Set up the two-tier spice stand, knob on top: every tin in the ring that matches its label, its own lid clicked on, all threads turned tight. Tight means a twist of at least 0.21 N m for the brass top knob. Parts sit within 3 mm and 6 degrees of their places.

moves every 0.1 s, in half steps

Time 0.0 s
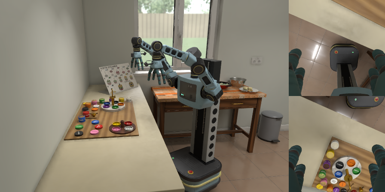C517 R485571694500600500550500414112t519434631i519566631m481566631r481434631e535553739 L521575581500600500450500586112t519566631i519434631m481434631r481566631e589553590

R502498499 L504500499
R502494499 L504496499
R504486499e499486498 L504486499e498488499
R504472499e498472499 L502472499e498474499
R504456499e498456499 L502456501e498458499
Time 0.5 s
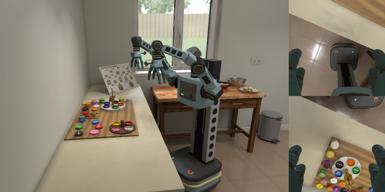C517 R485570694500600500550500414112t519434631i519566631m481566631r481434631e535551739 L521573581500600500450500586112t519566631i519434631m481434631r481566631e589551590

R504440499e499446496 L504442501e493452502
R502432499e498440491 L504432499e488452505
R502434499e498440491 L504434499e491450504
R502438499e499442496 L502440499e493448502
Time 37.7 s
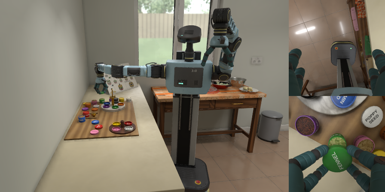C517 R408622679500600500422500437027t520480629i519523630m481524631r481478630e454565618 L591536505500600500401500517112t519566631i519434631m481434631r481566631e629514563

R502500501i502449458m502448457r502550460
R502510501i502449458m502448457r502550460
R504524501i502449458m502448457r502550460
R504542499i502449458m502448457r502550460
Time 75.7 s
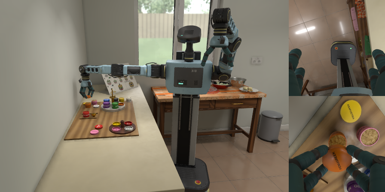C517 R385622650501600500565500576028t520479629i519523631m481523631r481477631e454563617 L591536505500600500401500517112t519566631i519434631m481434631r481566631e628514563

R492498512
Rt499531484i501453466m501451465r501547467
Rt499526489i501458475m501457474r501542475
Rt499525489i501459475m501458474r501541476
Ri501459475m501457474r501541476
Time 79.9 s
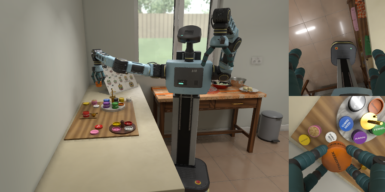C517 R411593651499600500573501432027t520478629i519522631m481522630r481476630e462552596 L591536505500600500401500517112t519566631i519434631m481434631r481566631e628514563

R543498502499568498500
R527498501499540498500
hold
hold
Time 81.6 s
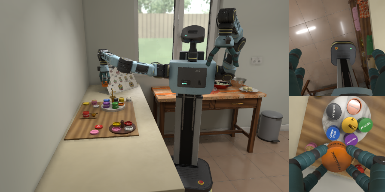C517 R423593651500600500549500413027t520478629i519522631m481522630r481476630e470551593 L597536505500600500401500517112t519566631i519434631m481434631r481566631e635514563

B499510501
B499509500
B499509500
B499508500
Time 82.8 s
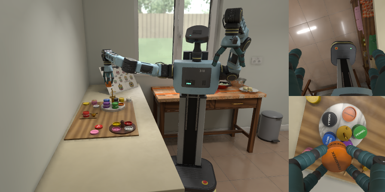C517 R430593650500600500549500413027t520478629i519522631m481522630r481476630e477551592 L604536504500600500401500517112t519566631i519434631m481434631r481566631e643514563

B500506500
B499507500
B499508500
B499509500
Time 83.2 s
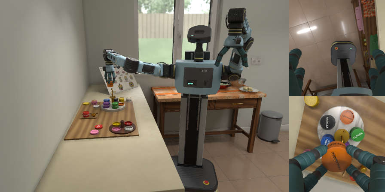C517 R433592650500600500549500413027t520478629i519522631m481522630r481476630e480551592 L608536504500600500401500517112t519566631i519434631m481434631r481566631e646514562

B499509500
R504498501 B499510501
B499510501
B499510500
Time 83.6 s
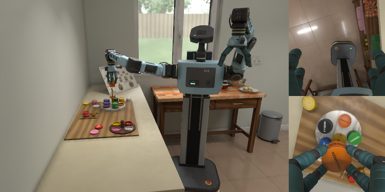C517 R437593649500600500549500413027t520478629i519522631m481522630r481476630e485551591 L612536504500600500401500516112t519566631i519434631m481434631r481566631e650514562

B499509500
B499509500
B499508500
B499506500
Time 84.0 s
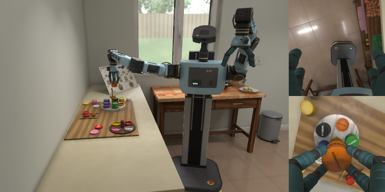C517 R441593649500600500549500413027t520478629i519522631m481522630r481476630e489551591 L616536504500600500401500516112t519566631i519434631m481434631r481566631e654514562

B499505500
B499504500
hold
hold
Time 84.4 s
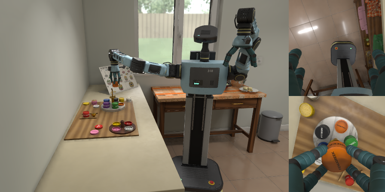C517 R443593649500600500549500413027t520478629i519522631m481522630r481476630e490551591 L618536504500600500401500516112t519566631i519434631m481434631r481566631e655514562

B500502500
B500504500
B500506500
B499508500
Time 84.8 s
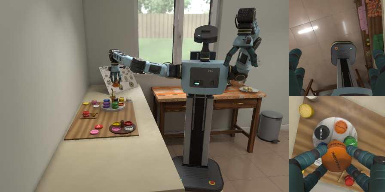C517 R444593649500600500549500413027t520478629i519522631m481522630r481476630e492551591 L619536504500600500401500516112t519566631i519434631m481434631r481566631e657514562

B499509500
B499509500
B499509500
B499509500
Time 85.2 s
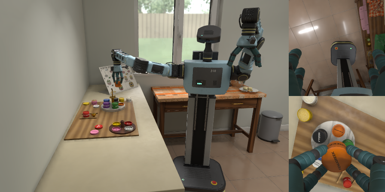C517 R449593649500600500549500413027t520478629i519522631m481522630r481476630e496551591 L623536503500600500401500516112t519566631i519434631m481434631r481566631e661514562

B499508501
B499506501
B499504500
hold
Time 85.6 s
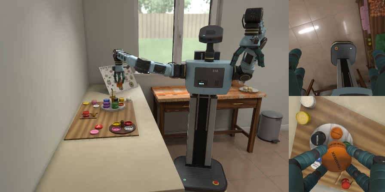C517 R452592649500600500549500413027t520478629i519522631m481522630r481476630e499551591 L627536503500600500401500516112t519566631i519434631m481434631r481566631e664514562

hold
hold
hold
hold
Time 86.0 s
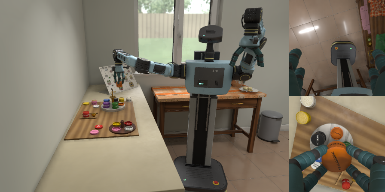C517 R451593649500600500549500413027t520478629i519522631m481522630r481476630e499551591 L626536503500600500401500516112t519566631i519434631m481434631r481566631e664514562

hold
hold
hold
R503512503
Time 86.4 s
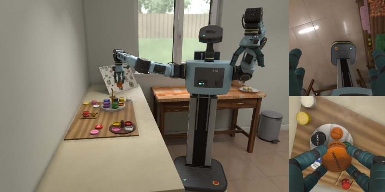C517 R451593649500600500549500413027t520478629i519522631m481522630r481476630e499551591 L626536503500600500401500516112t519566631i519434631m481434631r481566631e664514562

R505528504
R505556504
R505580504
R503598503
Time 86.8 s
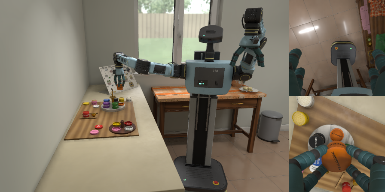C517 R452600649500600499549500413027t520478629i519522631m481522630r481476630e499553590 L626536503500600500401500516112t519566631i519434631m481434631r481566631e664514562

R504602501
R502586501
R504562501
R504536501
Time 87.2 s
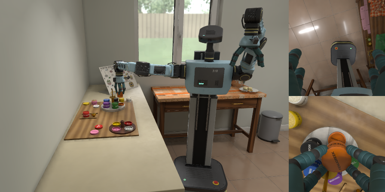C517 R452615649500600499549499413027t520478629i519522631m481522630r481476630e498556589 L626536503500600500401500516112t519566631i519434631m481434631r481566631e664514562

hold
hold
hold
hold
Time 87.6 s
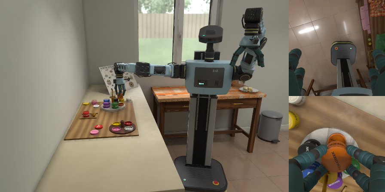C517 R452618649500600500549500413027t520478629i519522631m481522630r481476630e498557589 L626536503500600500401500516112t519566631i519434631m481434631r481566631e664514562

R502508501
R504520501
R504536501
R504546501
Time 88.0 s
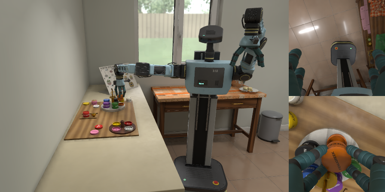C517 R452622649500600500549500413027t520478629i519522631m481522630r481476630e498557589 L626536503500600500401500516112t519566631i519434631m481434631r481566631e664514562

R504546501
R504538501
R501528502
R501522502
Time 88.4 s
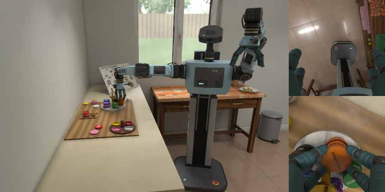C517 R452628649500600500549500413027t520478629i519522631m481522630r481476630e498559590 L626536503500600500401500516112t519566631i519434631m481434631r481566631e664514562

R502518501
R502516501
R502512501
R501510502
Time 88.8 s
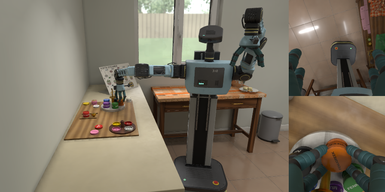C517 R452631649500600500549500413027t520478629i519522631m481522630r481476630e497559590 L626536503500600500401500516112t519566631i519434631m481434631r481566631e664514562

R504506501
hold
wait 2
Rt499529486i500457473m500457472r500544473
R501498502t500511496i500483494m500483494r500517494
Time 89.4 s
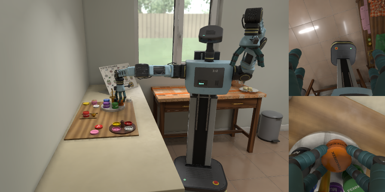C517 R452632649500600500549500413028t520478630i519522631m481523630r481476630e497560590 L626536503500600500401500516112t519566631i519434631m481434631r481566631e664514562

Rt500499500i500501500m500501500r500499500
Rt500497500i500503500m500503500r500497500
Rt499495500i500504500m500504500r500495500
R502500501t499489501i500511500m500510500r500490500
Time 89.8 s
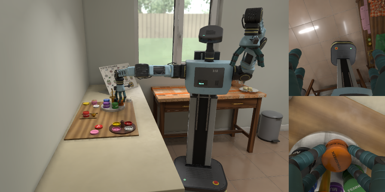C517 R452632649500600500549500413035t520475630i519526631m481526631r481473631e497560590 L626536503500600500401500516112t519566631i519434631m481434631r481566631e664514562

Rt499488501i500512500m500511500r500489500
Rt499492501i500508500m500508500r500494500
Rt499498500i500503500m500503500r500498500
Rt499501500r500501500
R501494502
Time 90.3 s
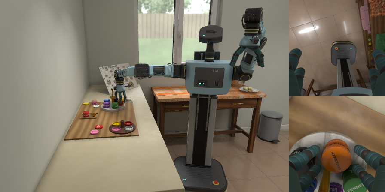C517 R452632649500600500549500413054t519465631i519535631m481535631r481464631e497560590 L626536503500600500401500516112t519566631i519434631m481434631r481566631e664514562

R506478502500502500500
R513458498500504500500
R535442481500514500500
R556436458500524500500e546486436
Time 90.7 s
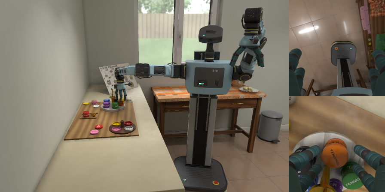C517 R454627648500600500547500412054t518465631i519535631m481535631r481465631e499558588 L626536504500600500401500516112t519566631i519434631m481434631r481566631e664514562

R566450415500536500500
R565472375500544500500
R555488345501550498500
R547498330499554498500
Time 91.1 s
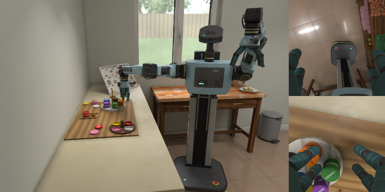C517 R463620631499600501526501403054t518465631i519535631m481535631r481465631e512557572 L626536503500600500401500516112t519566631i519434631m481434631r481566631e664514562

R536500325499556498500
R532500324499556498500
R529500321498556499500
R525500320498556499500
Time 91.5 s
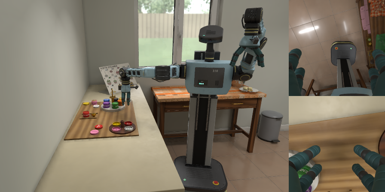C517 R468620602500600501495501400054t518465631i519535631m481535631r481465631e532558560 L626536503500600500401500516112t519566631i519434631m481434631r481566631e664514562

R525500320498556499500
R525500320496556499500
R526500318496556499500
R527500320498556499500
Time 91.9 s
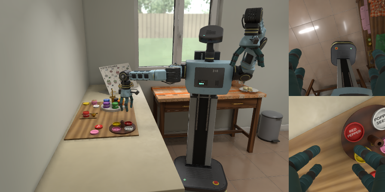C517 R471620573500600501465501406054t518465631i519535631m481535631r481465631e545560556 L626536503500600500401500516112t519566631i519434631m481434631r481566631e664514562

R527504335498552499500
R527510356498544501500
R522522394498532501500
R517532432496522501500
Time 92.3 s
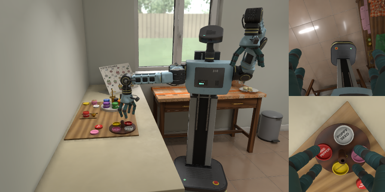C517 R475622549500600501442501419054t518465631i519535631m481535631r481465631e551562555 L626536503500600500401500516112t519566631i519434631m481434631r481566631e664514562

R510528465
hold
hold
R502500501500500500500
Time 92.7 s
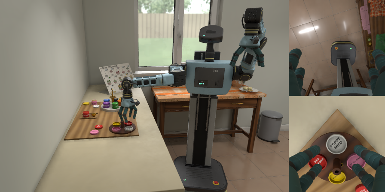C517 R476626545500600500438500422054t518465631i519535631m481535631r481465631e551564555 L626536503500600500401500516112t519566631i519434631m481434631r481566631e664514562

hold
hold
R502508501
R502522501
R502538501
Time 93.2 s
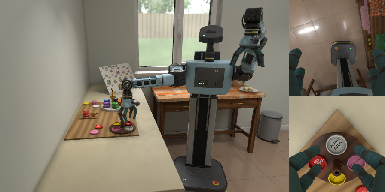C517 R476627545500600500438500422054t518465631i519535631m481535631r481465631e551565555 L626536503500600500401500516112t519566631i519434631m481434631r481566631e664514562

R501552502
R501560502
R501562502
R503554503
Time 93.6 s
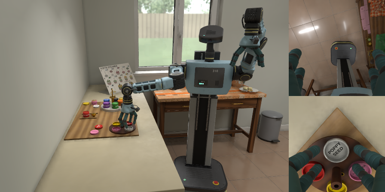C517 R476636545500600500438501422054t518465631i519535631m481535631r481465631e551569555 L626536503500600500401500516112t519566631i519434631m481434631r481566631e664514562

R501542502
R501526502
hold
hold
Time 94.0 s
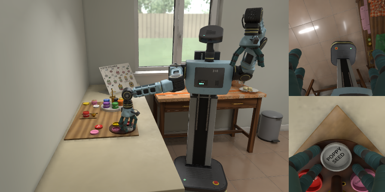C517 R476642545500600500438500422053t518465631i519535631m481535631r481465631e550572555 L626536503500600500401500516112t519566631i519434631m481434631r481566631e664514562

hold
Rt500512500i500488500m500488500r500512500
hold
Rt500512500i500488500m500488500r500512500
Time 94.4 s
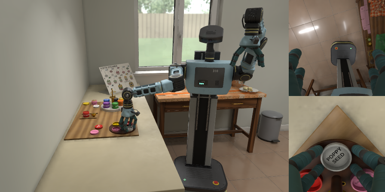C517 R476642545500600500438500422042t518471631i519529631m481529631r481472631e550572555 L627536503500600500401500516112t519566631i519434631m481434631r481566631e664514562

Rt500499500i500488500m500488500r500512500
Rt500508498i500488497m500489497r500511497
R502502501t500525490i500465484m500466484r500534484
Rt500539480i500450466m500451466r500551465
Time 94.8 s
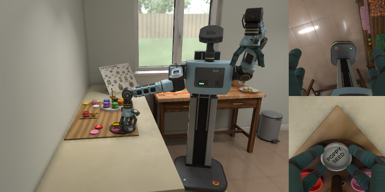C517 R476641545500600500438500422036t519473631i519525631m481524631r481474631e550572555 L627536503500600500401500516112t519566631i519434631m481434631r481566631e664514562

Rt500541477i500447460m500448460r500554458
R502490501t499539478
R501472502t499538479i500448460m500449460r500552459
R499442504500498500500
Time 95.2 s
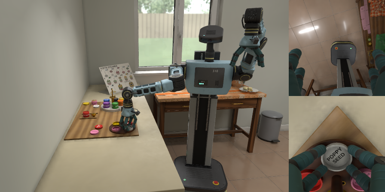C517 R476640545500600500438500422033t520476629i519525631m481523631r481476631e550571555 L626536503500600500401500516112t519566631i519434631m481434631r481566631e664514562

R497410512500492500500
R489384530500478500500
R478370556500456500500
R463368585500432500500
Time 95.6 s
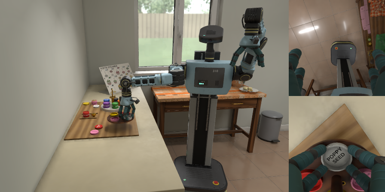C517 R473622550500600500451500413033t520476629i519525631m481523631r481476631e550564555 L626536503500600500401500516112t519566631i519434631m481434631r481566631e664514562

R451368611502412501500
R444374628502400501500
R442384637502392501500e429430529
R441408639502390501500e423434536
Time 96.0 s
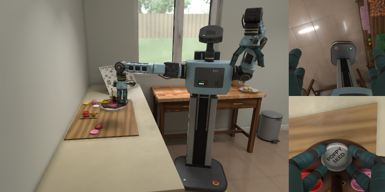C517 R464602569500600499504499400033t520476629i519525631m481523631r481476631e541553558 L626536503500600500401500516112t519566631i519434631m481434631r481566631e664514562

R441442641502388501500e421444542
R439470640502388501500
R439488640501388502500
R439494639501388502500
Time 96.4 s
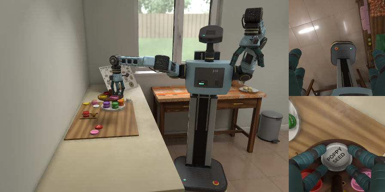C517 R454597592501600500562499421033t520476629i519525631m481523631r481476631e528544566 L626536503500600500401500516112t519566631i519434631m481434631r481566631e664514562

R439498639501388502500
R441498641501388502500
R441498641499388502500
R441498641499388502500
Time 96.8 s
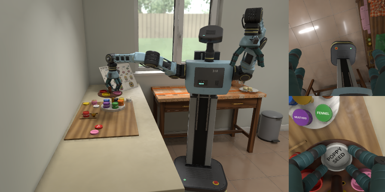C517 R444597614501600500596499472033t520476629i519525631m481523631r481476631e514539578 L626536503500600500401500516112t519566631i519434631m481434631r481566631e664514562

R439498640501388502500t498537480i501448459m501449459r501552459
R439500640501388502500
R439500640501388502500
R442498637499390502500
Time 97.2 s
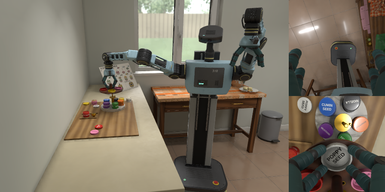C517 R434597636501600500594499534033t520476629i519525631m481523631r481476631e501538596 L626536503500600500401500516112t519566631i519434631m481434631r481566631e664514562

R443498631499394502500
R453500613499408502500
R464502588499430502500
R478502556499454502500
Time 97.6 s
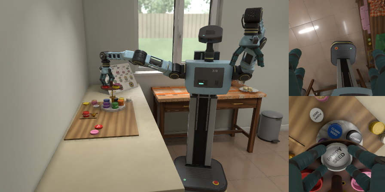C517 R426597654501600500568499574033t520476629i519525631m481523631r481476631e494542616 L626536504500600500401500516112t519566631i519434631m481434631r481566631e664514562

Rt498537481i501448459m501449459r501552459
Ri501448459m501449459r501552459
Ri501448459m501449459r501552459
Ri501448459m501449459r501552459
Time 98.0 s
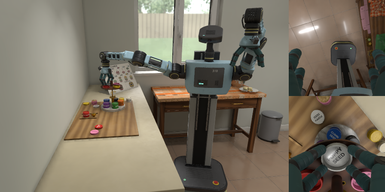C517 R425597656500600500562500578033t520476629i519525631m481523631r481476631e493543620 L626536503500600500401500516112t519566631i519434631m481434631r481566631e664514562

Ri501448459m501449459r501552459
Ri501448459m501449459r501552459
R504502501i501448459m501449459r501552459
R506506502501498496500i502448459m502449459r502552459
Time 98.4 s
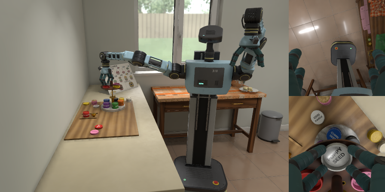C517 R425598656500600500562500578033t520476629i519525631m481523631r481476631e493543620 L626536503500600500401500516112t519566631i519434631m481434631r481566631e664514562

R506510502i502448459m502449459r502552459
R506512502i502448459m502449459r502552459
R506512502499500498500i502448459m502449458r502552459
R506512502i502448459m502449458r502552459
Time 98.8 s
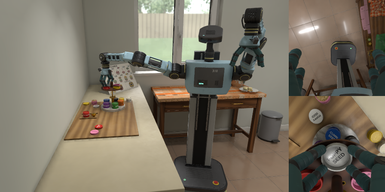C517 R425600656502600501562498579033t520476629i519525631m481523631r481476631e492544620 L626536503500600500401500516112t519566631i519434631m481434631r481566631e664514562

R504512501498500499500i502448459m502449458r502552459
R504512501i502448459m502449458r502552459
R504512501i502448459m502449458r502552459
R504512501i502448459m502449458r502552459
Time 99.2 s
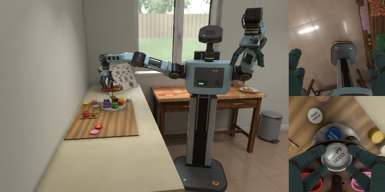C517 R426602656502600500562499579033t520476629i519525631m481523631r481476631e492545620 L626536503500600500401500516112t519566631i519434631m481434631r481566631e664514562

R504512501i502448459m502449458r502552459
R504512501i502448459m502449458r502552459
R504512501i502448459m502449458r502552459
R504512501i502448459m502449458r502552459
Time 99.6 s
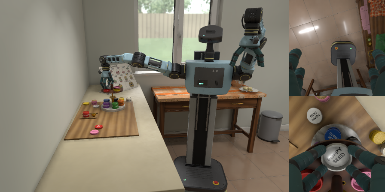C517 R426605656502600500562499579033t520476629i519525631m481523631r481476631e492546619 L626536503500600500401500516112t519566631i519434631m481434631r481566631e664514562

R504512501i502448459m502449458r502552459
R502512501i502448459m502449458r502552459
R501512502i502448459m502449458r502552459
R502512501t498536482i502448459m502449458r502552459
